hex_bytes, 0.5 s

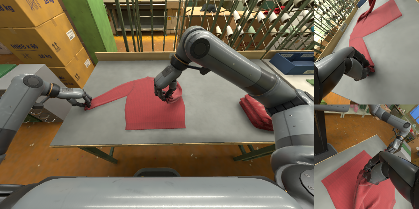R 42 342 302, 14 99 4, -95 14 -28, 0, tips 17 47 120, 25 59 125, 6 56 124, -13 51 121. L -395 465 342, 0 100 0, -85 0 -53, 0, tips 17 -46 120, 25 -58 124, 6 -57 124, -13 -53 121. Base. Head 0 53. Camera 483, 0 80 60, 100 0 0

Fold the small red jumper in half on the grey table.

7C69F69FB8207D76A1FFF800800800800800800800800800800800800800800800800800800FFF800800800800800800800800800800800800800800800800800
